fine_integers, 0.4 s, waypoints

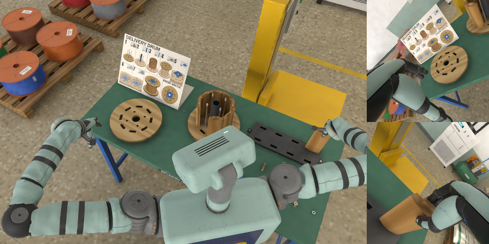R 334 -614 166, 0 0 -100, 76 -65 0, 15, tips 13 27 104, 17 54 105, 3 55 105. L 398 379 346, 0 0 -100, -94 34 0, 81, tips 13 10 103, 18 -89 104, 3 -90 105. Base. Camera -258 133 1289, 57 -9 -82, -18 -98 -1
33439,-61367,16650,28499,13195,1,1515,1276,2665,10354,1732,5412,10485,316,5468,10482,39806,37851,34632,-18066,25692,-24,8060,1268,1032,10331,1781,-8905,10425,343,-8954,10524,0,0,0

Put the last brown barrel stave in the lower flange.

33416,-61350,17373,28477,13344,8,14,1462,4412,9755,1687,4263,10135,405,4748,10291,39802,37911,34633,-18265,25608,-74,8060,1268,1032,10331,1784,-8905,10426,343,-8954,10524,-31,-33,1
